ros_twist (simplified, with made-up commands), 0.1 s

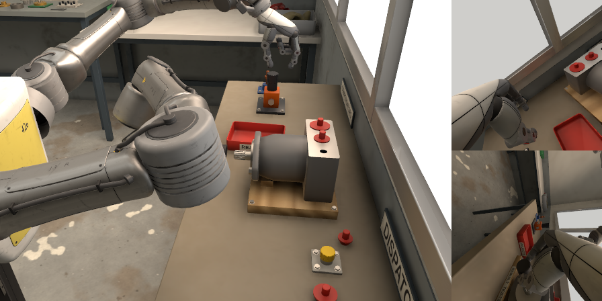R 502 154 96, 70 -12 -71, 17 99 0, 12, tips 15 30 134, 16 70 135, 7 49 68, -11 47 60. L 698 383 225, 0 -1 -100, -99 17 0, 24, tips 14 -23 134, 16 -79 135, 7 -47 80, -11 -43 71. Base. Camera 506 -654 595, 3 85 -53, 100 -4 -1

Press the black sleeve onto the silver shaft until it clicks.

right_twist: {linear: {x: 0.022, y: 0.002, z: -0.034}, angular: {x: 0.00, y: 0.00, z: 0.00}}
right_gripper: {position: 0.000}
right_thumb: {thumb_x: 0.000, thumb_y: 0.000, thumb_z: 0.000}
right_index: {index_x: 0.000, index_y: 0.000, index_z: 0.000}
right_middle: {middle_x: 0.000, middle_y: 0.000, middle_z: 0.000}
right_ring: {ring_x: 0.000, ring_y: 0.000, ring_z: 0.000}
left_twist: {linear: {x: 0.000, y: 0.000, z: 0.000}, angular: {x: 0.00, y: 0.00, z: 0.00}}
left_gripper: {position: 0.024}
left_thumb: {thumb_x: 0.000, thumb_y: 0.000, thumb_z: 0.000}
left_index: {index_x: 0.000, index_y: 0.000, index_z: 0.000}
left_middle: {middle_x: 0.000, middle_y: 0.000, middle_z: 0.000}
left_ring: {ring_x: 0.000, ring_y: 0.000, ring_z: 0.000}
cmd_vel: {linear: {x: 0.000, y: 0.000}, angular: {z: 0.00}}
